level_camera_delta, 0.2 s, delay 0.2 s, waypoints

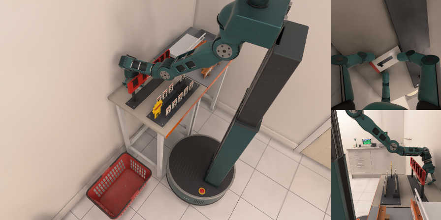R -155 1082 977, 15 99 -9, -1 -9 -100, 56, tips 0 -37 142, 32 18 142, -32 18 142. Base. Camera 1086, 3 81 59, 100 -3 0

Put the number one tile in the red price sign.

R500504500500501500501t500500500i500500500m500500500 B500500501
